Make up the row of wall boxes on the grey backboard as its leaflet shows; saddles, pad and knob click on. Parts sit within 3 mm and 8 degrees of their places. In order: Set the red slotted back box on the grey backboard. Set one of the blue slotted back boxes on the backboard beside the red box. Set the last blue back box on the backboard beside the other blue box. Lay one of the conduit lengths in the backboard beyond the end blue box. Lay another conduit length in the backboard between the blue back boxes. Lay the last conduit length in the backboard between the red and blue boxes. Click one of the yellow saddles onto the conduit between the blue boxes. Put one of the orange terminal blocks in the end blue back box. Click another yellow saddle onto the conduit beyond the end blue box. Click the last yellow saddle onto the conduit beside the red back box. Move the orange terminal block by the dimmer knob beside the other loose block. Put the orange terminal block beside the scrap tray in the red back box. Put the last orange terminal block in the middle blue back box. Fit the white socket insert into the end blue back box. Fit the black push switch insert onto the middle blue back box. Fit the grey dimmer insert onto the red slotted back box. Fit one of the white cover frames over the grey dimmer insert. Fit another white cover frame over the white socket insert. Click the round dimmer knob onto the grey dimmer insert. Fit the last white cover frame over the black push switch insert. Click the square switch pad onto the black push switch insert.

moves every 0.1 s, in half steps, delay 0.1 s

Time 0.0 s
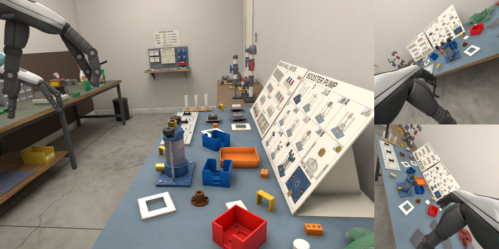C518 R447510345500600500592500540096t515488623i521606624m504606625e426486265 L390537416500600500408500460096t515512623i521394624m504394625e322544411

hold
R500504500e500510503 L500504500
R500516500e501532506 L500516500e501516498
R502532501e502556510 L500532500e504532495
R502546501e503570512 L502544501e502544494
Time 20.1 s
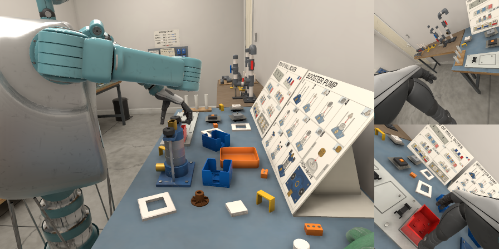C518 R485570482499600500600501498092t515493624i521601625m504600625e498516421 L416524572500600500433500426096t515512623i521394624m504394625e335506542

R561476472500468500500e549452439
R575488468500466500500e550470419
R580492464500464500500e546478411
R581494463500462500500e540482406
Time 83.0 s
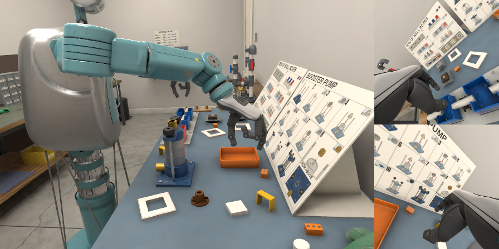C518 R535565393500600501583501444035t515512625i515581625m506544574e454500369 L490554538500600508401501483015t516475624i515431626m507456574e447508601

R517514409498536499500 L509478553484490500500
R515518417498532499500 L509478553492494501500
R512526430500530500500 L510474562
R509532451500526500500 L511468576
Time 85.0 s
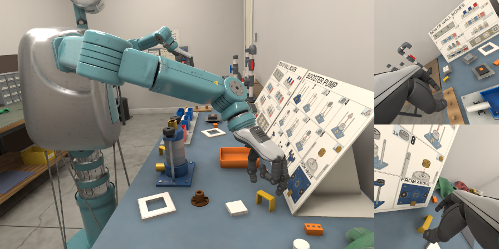C518 R539579371500600500556500417035t515512625i515581625m506544574e459504373 L496536580499600501402500478015t516475624i515431626m507456574e418500622

R500528500
R500532500499500502500 L501500498
R500526500t500503500i500497500e509502508
R500518500t500505500i500495500e506498505
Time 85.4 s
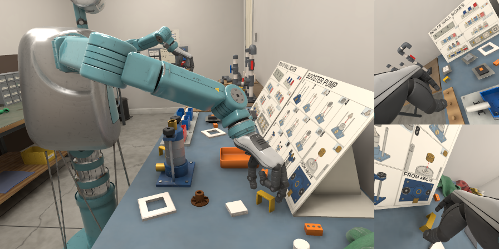C518 R539584371500600500556500417035t515512625i515581625m506544574e461505374 L496536580499600501402500478015t516475624i515431626m507456574e418500622

R500510500
Rt500504500i500495500
R500502500t500504500i500495500
Rt500504500
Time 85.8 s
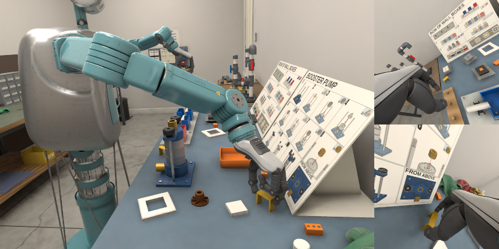C518 R539586371500600500556500417026t515518625i515575625m506543574e462505375 L496536580499600501402500478015t516475624i515431626m507456574e418500622

Rt500504500i500496500
Rt500505500i500496500
Rt501508499i501492499
Rt502525493i503475493m500500497
Rt504540484i506461483
Rt504543481i506458480m500500497
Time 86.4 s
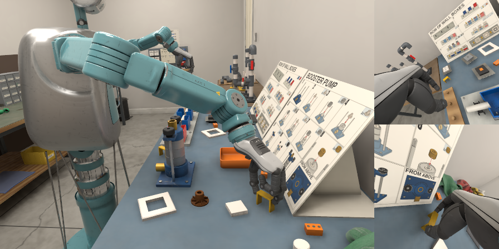C518 R539586372500600500556500417020t515522624i516572625m506543572e462505375 L496536580499600501402500478015t516475624i515431626m507456574e418500622

Rt505544481i507456479m501500497
Rm500500497
R499488502m500500497
R499468502500498500500m500500497
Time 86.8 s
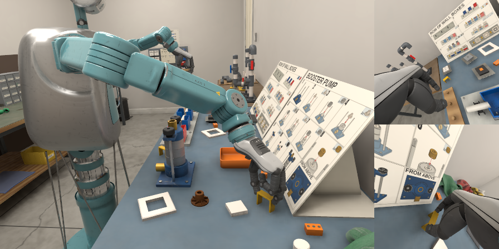C518 R539586372500600500556500417019t515523624i515572625m506543569e461505374 L496536580499600501402500478015t516475624i515431626m507456574e418500622

R497454510500494500500
R492452527500492500500m500500497
R485460547500492500500
R479474571502490501500
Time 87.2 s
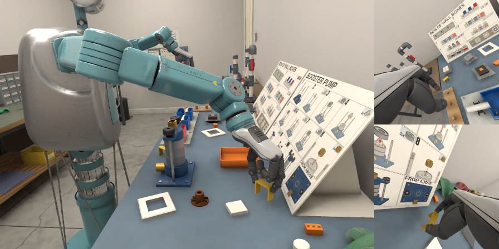C518 R538577375500600500559500419019t515523624i515572625m506544565e458503372 L496536580499600501402500478015t516475624i515431626m507456574e418500622

R474486590502486501500m500501498
R470494601500486500500e514492508
R468496607500486500500
R468494607499484502500
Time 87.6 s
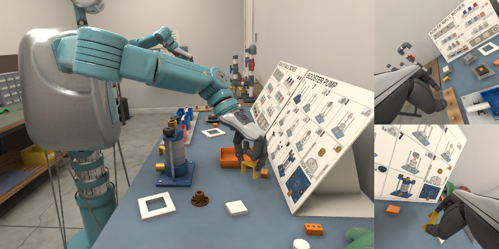C518 R532574394500600500566499425020t515523624i515572625m506544563e460501373 L496536580499600501402500478015t516475624i515431626m507456574e418501622

R468494607500484503500
R468494607502484501500
R466494609502486501500
R468494607500486500500e546496545
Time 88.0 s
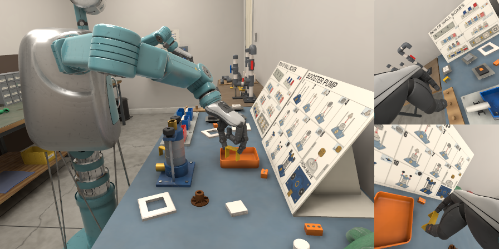C518 R526573414500600500574500432020t515523624i515572625m506545563e464501377 L496536580499600501402500478015t516475624i515431626m507456574e418501622

R468496607500484500500e550490553
R468494607502484501500
R468494607502484501500
R468494607502486501500
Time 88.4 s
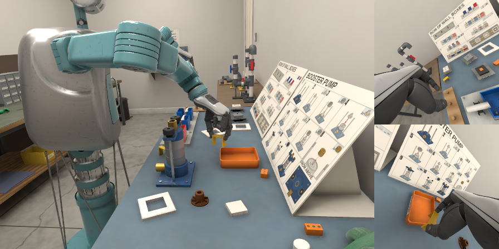C518 R519571437500600500581500441020t515523624i515572625m506545563e474500387 L496536580499600501402500478015t516475624i515431626m507456574e418500622

R466496609500486500500e548500577
R466494609500484500500e545498585
R468494607500484500500e539500588
R468494607502484501500e533504593
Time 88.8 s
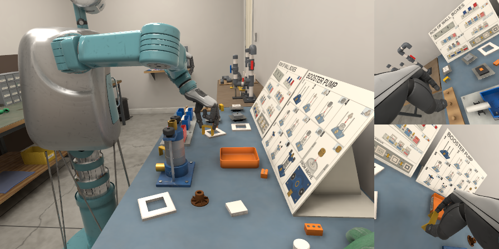C518 R511570463500600500587500451020t515523624i515572625m506545563e486501408 L496536580499600501402500478015t516475624i515431626m507456574e418500622

R468494607502486501500e527504594
R468494607502484501500e520502596
R468494607500484500500
R468494607500484500500
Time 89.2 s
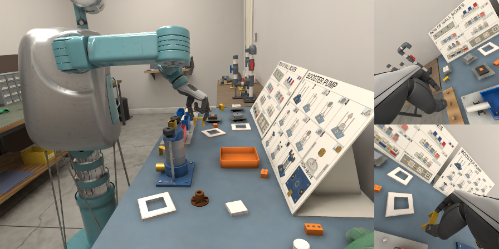C518 R505569483500600500592500460020t515523624i515572625m506545563e490501423 L496536580499600501402500478015t516475624i515431626m507456574e418500622

R466494606500486500500t504543480
R468494607502486501500e494502597
R466494609502484501500
R468494607500484500500
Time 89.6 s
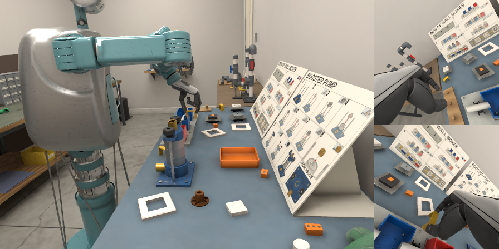C518 R498568508499600500596501471019t515523624i515572625m506545563e490503449 L496536580499600501402500478015t516475624i515431626m507456574e418500622

R470496601501484498500
R472498593501486498500e474530574
R475510575503488500500e475548557
R483528553502490501500e477554538
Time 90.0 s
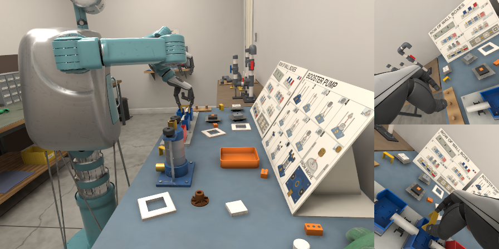C518 R491567529500600499598500482019t515524624i515572625m506545563e485508465 L496536580499600501402500478015t516475624i515431626m507456574e418501622

R491536534e481550521
R495536516501494498500e487548507
R499530504e491542498
R500520500e495532496
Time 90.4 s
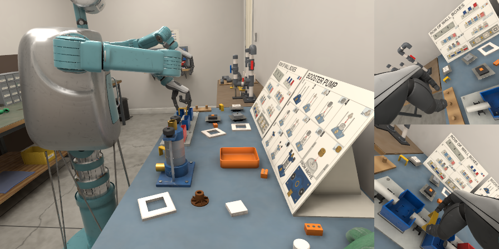C518 R489573535499600500599501486019t515524624i515572625m506545563e482516468 L496536580500600501402500478015t516475624i515431626m507456574e418500622

R500512500e497520497
R500506500
hold
hold
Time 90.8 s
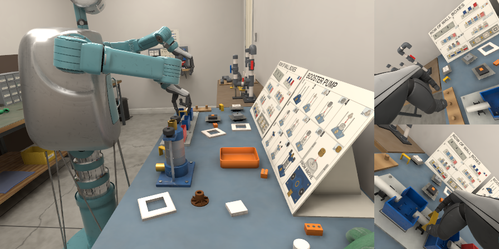C518 R489576535500600500599500487019t515524624i515572625m506545563e481521468 L496536580499600501402500478015t516475624i515431626m507456574e418500622

R501508498
R501516498502498501500
R500522500
R500522500e495522496
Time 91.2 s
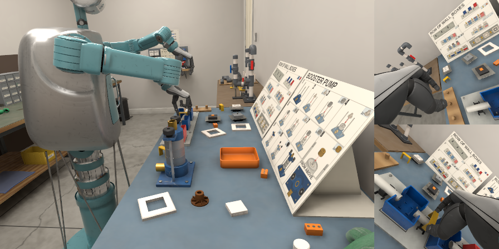C518 R489578535499600501599501488019t515524624i515572625m506545563e481522467 L496536580499600501402500478015t516475624i515431626m507456574e418500622

R500520500500500503500e494526495
R500516500e493524492
R500514500502498501500 L500500500
R500514500
